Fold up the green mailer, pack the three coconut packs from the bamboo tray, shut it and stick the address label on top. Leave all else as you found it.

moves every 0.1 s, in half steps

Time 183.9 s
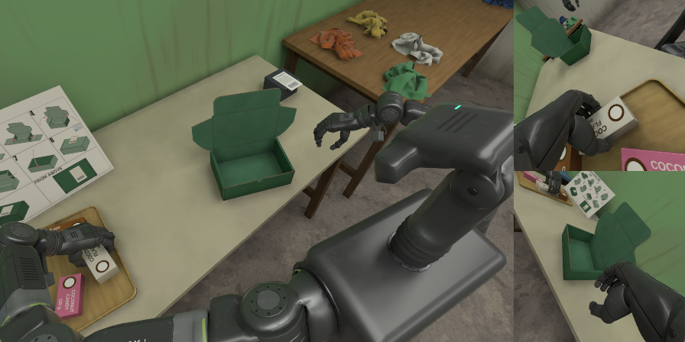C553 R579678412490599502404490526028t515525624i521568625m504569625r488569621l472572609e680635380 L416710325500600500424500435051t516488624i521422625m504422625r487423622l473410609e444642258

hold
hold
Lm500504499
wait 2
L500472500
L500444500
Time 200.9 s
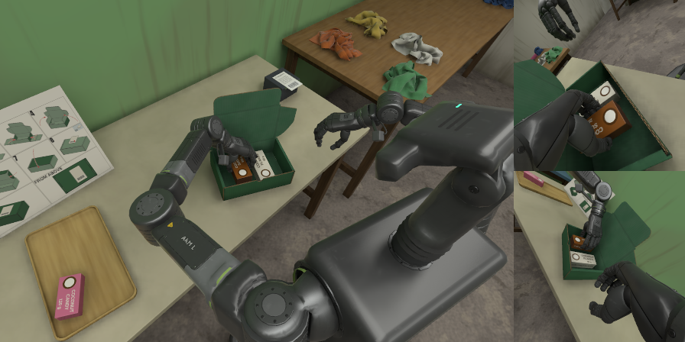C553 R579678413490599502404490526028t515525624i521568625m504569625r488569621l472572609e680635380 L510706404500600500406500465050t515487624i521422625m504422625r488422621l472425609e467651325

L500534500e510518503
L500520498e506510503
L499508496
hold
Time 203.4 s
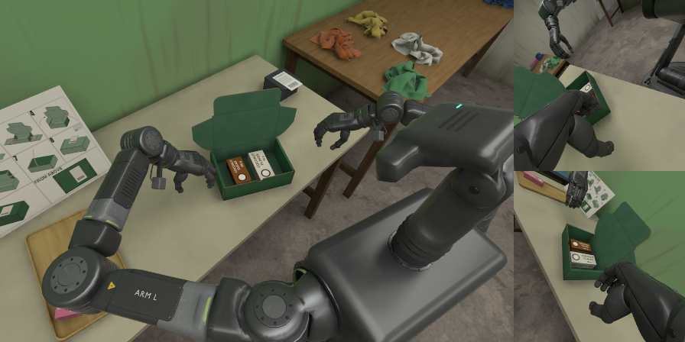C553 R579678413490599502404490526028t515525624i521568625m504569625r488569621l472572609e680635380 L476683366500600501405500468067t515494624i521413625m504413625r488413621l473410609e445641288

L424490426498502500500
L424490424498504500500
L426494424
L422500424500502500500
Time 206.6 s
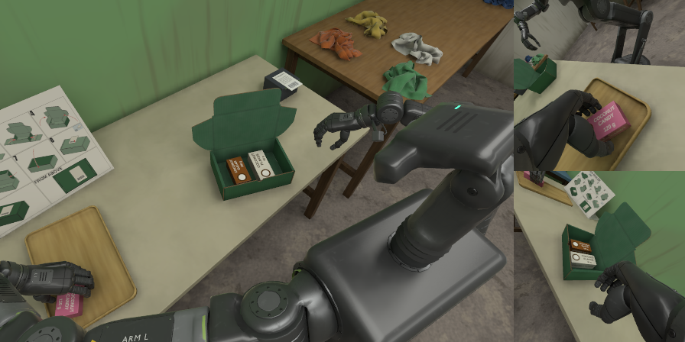C553 R579678412490599502404490526028t515525624i521568625m504569625r488569621l472572609e680635380 L406712300500600501403500475067t515494624i521413625m504413625r488413621l473410609e444642260

L502498500
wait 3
Lt500494500i500506500m500505500r499505500l500504500
hold
Lt500495500i500505500m500505500r500505500l500504500
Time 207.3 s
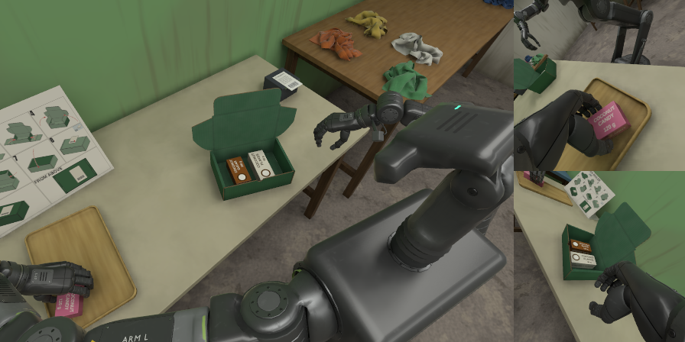C553 R579678412490599502404490526028t515525624i521568625m504569625r488569621l472572609e680635380 L407712300500600501403500475058t515490624i521418625m504417625r487417621l473414609e444642260

Lt500495500i500505500m500505500r500505500l500504500
Li500505500m500505500r500505500l500505500
Lt500496500i500505500m500505500r500505500l500504500
Lt500501500i500500501m500505500r500505500l500504500
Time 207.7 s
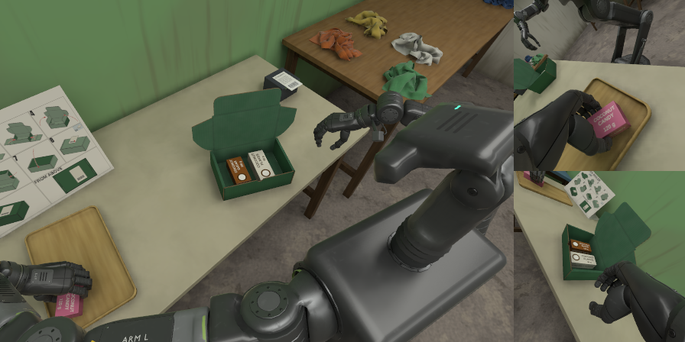C553 R579678412490599502404490526028t515525624i521568625m504569625r488569621l472572609e680635380 L407712300500600501403500475050t515487624i521422625m504422625r487422621l473420609e444642260

Lt500497500i500501500m500500499r500505500l500506500
Lt500491499i500504499m500500499r500501500
Lt500485499i500506499m500501500
Lt500485498m500503500r500501500
Li500507499m500505499l500501500
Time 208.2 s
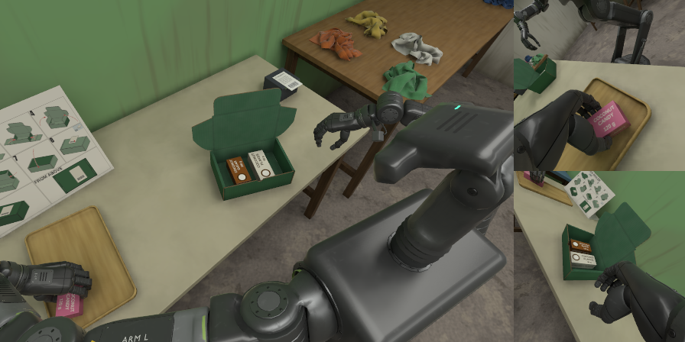C553 R579678412490599502404490526028t515525624i521568625m504569625r488569621l472572609e680635380 L407712300500600501403500475048t516485624i521423625m504423625r487423622l473425609e444642260

Li500508499
hold
hold
L502470500
L502442500
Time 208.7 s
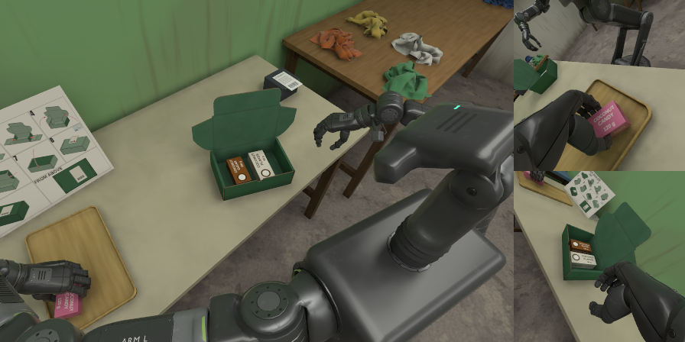C553 R579678412490599502404490526028t515525624i521568625m504569625r488569621l472572609e680635380 L406709300500600501403500475048t516485624i521423625m504423625r487423622l473426609e444642259

L502418500
L506410503
L518414515
L532428529498498500500
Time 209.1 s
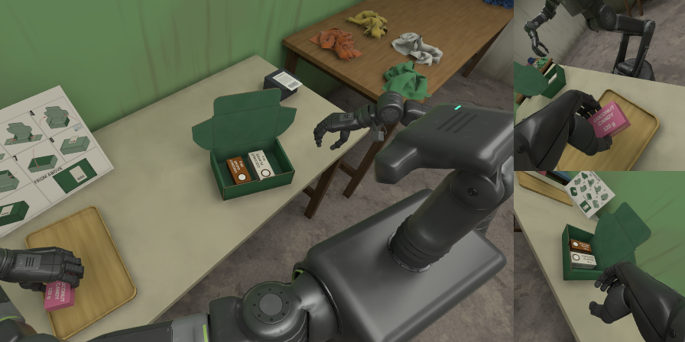C553 R579678412490599503404490526028t515525624i521568625m504569625r488569621l472572609e680635380 L409691302500600501403500475047t516485624i521423625m504423625r487423622l473426609e444636254

L549448548
L565468564500498498500
L574482572
L580488575500498500500e499496504
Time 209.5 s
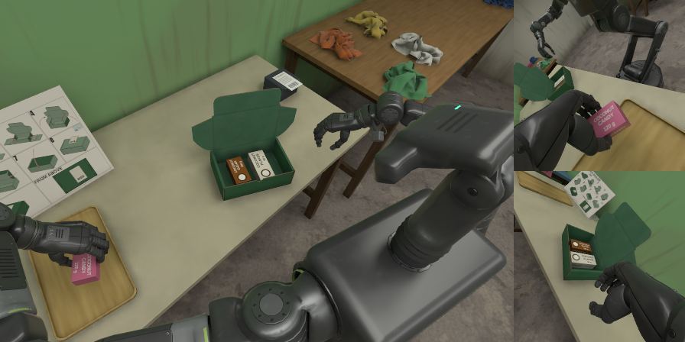C553 R579678412490599502404490526028t515525624i521568625m504569625r488569621l472572609e680635380 L423685315500600500404500474047t516485624i521423625m504423625r487423622l473426609e444634252

L580488575500498500500e499496510
L580488575502498498500
L580490577502498498500
L578488576500496500500
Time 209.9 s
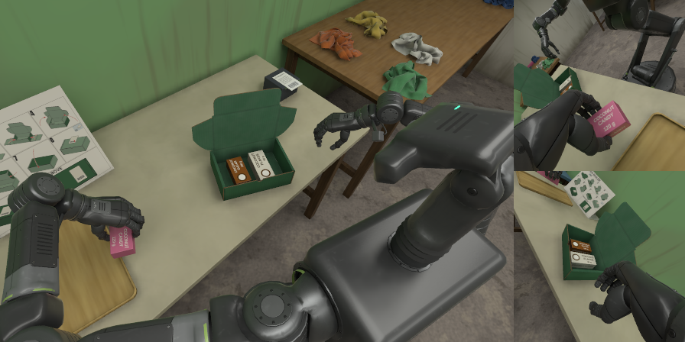C553 R579678412490599502404490526028t515525624i521568625m504569625r488569621l472572609e680635380 L440683332500600500404500472047t516485624i521423625m504423625r487423622l473426609e443635257

L580488577
L580488575
L580490575502498500500t499487498r501503499e498508554
L578494574e499506559
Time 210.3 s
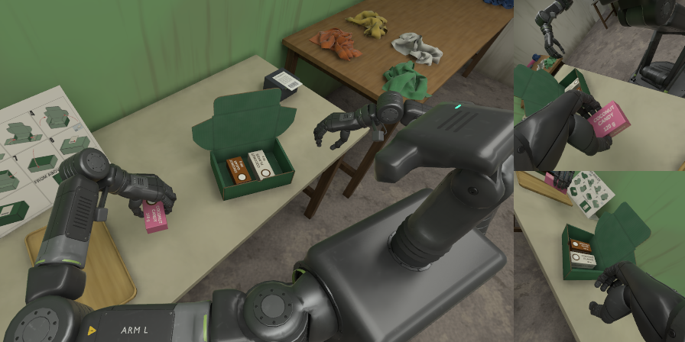C553 R579678412490599502404490526028t515525624i521568625m504569625r488569621l472572609e680635380 L457682348499600500405499470048t515485624i521423625m504423625r487424622l473426609e442637267

L578500574502498498500e501506561
L578506574500498498500
L578504574
L580508575502498500500
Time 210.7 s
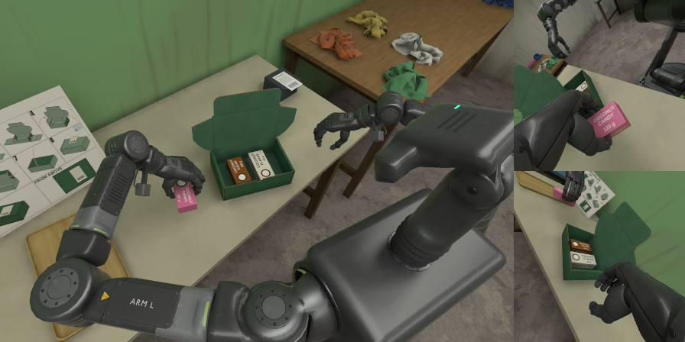C553 R579678413490599502404490526028t515525624i521568625m504569625r488569621l472572609e680635380 L474683365500600500405500469048t515485624i521423625m504423625r488424621l473426609e443639282

L578508574502496500500
L578508572e523506578
L578508572e527504579
L578508572502498500500e533506580
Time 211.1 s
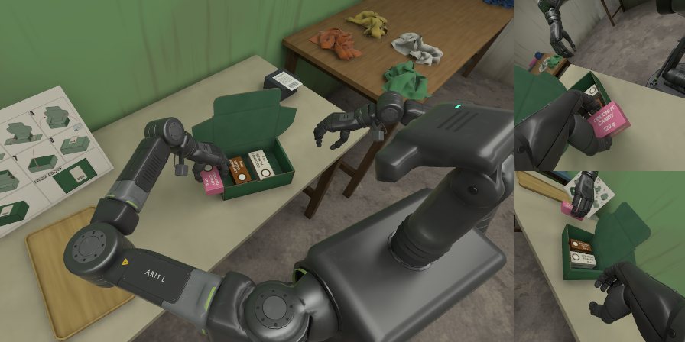C553 R579678413490599502404490526028t515525624i521568625m504569625r488569621l472572609e680635380 L491686381500600500405500468048t515485624i521423625m504423625r488424621l473426609e448641300

L578508572e539508581
L576506572500498500500e545504579
L578508572500498500500e551504578
L573506568502498500500e552502570
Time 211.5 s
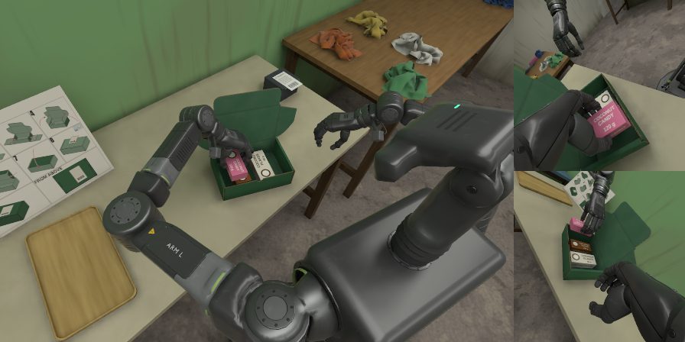C553 R579678413490599502404490526028t515525624i521568625m504569625r488569621l472572609e680635380 L508688397500600499406500466048t515485624i521423625m504423625r488424621l473426609e458643317

L544502541
hold
hold
hold
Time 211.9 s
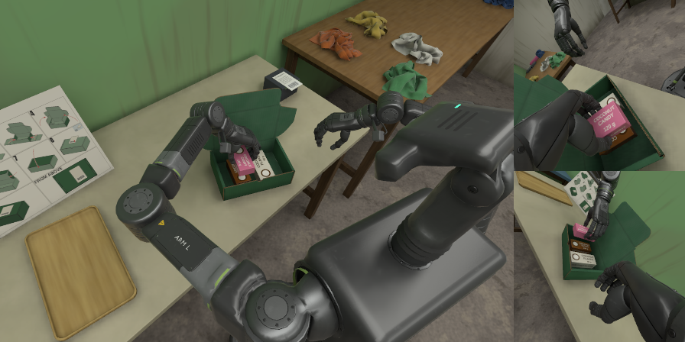C553 R579678413490599502404490526028t515525624i521568625m504569625r488569621l472572609e680635380 L511688401500600500406500466047t515485624i521423625m504423625r488424621l473426609e462643323

hold
hold
L499516506
L494534513
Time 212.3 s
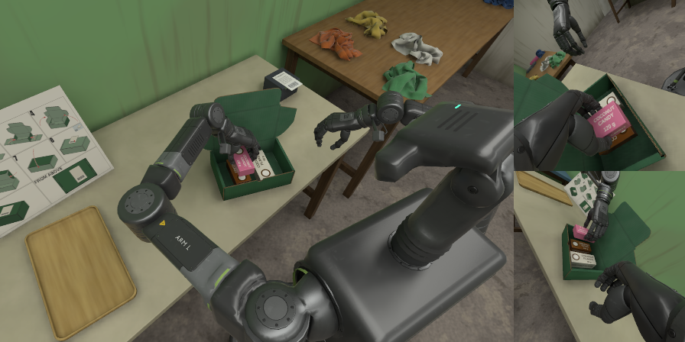C553 R579678413490599502404490526028t515525624i521568625m504569625r488569621l472572609e680635380 L511691402500600500406500466047t515485624i521423625m504423625r488424621l473426609e463643323

L494544513
L495542509
L495538505
L495534503
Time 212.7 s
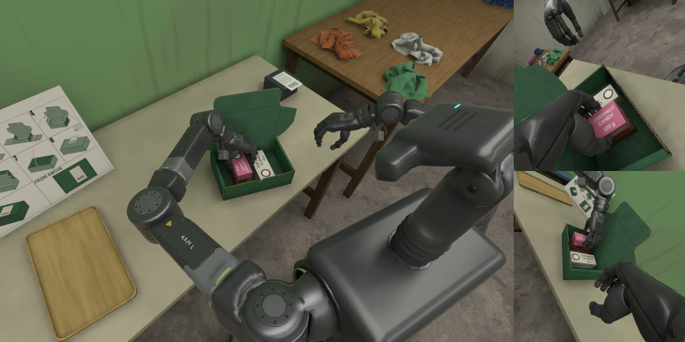C553 R579678413490599502404490526028t515525624i521568625m504569625r488569621l472572609e680635380 L510700404500600500406500466048t515485624i521423625m504423625r488424621l473426609e466648325

L498526502
L498516500i499507499m501504499r500501500
L500506498
L500500498
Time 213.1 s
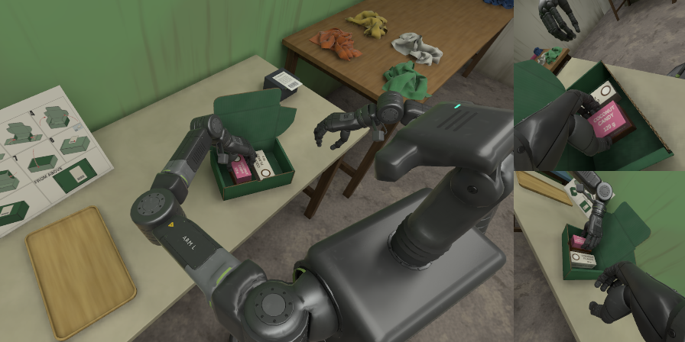C553 R579678413490599502404490526028t515525624i521568625m504569625r488569621l472572609e680635380 L510704405500600500406500466047t515485624i521423625m504423625r488423621l473426609e467651325

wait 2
L500496498t500493500i500503500m500502500r500501500
L501492496t501500500i500500501m500501500r500501500
L501488496t500501500i500499500m500499500r500499500l500499500
L501484494t500501500i500499500m500498500r500498500l500498500
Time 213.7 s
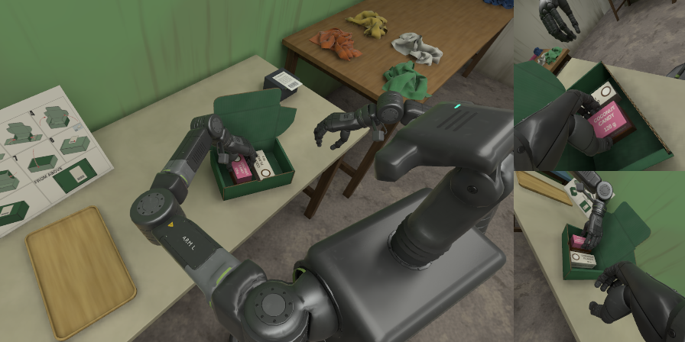C553 R579678413490599502404490526028t515525624i521568625m504569625r488569621l472572609e680635380 L510703405500600500406500466050t516487624i521422626m504423625r487423622l473426609e467650325

L501466490t499501500i500498500m500497500r500497500l500497500e490480497
L502446486t500502500i500497500m500497500r500497500l500496500e485470494
L500434474t500506500i500492500m500493500r500491500l500488500e474466482
L497438463t500505500l500488500
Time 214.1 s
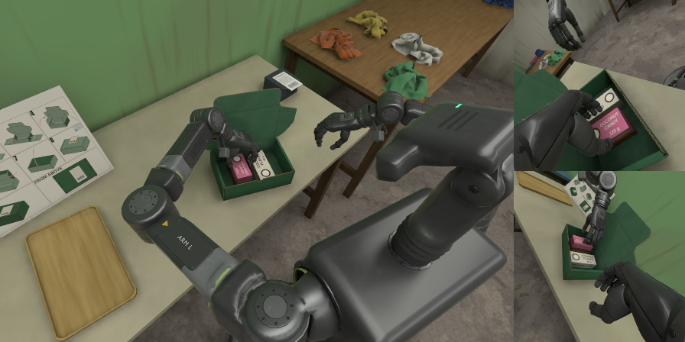C553 R579678413490599502404490526028t515525624i521568625m504569625r488569621l472572609e680635380 L511693402500600500406500466058t515490624i521418626m504418625r487418622l473419610e463645323

L496460473r500495500
L498484488m500498500
hold
hold
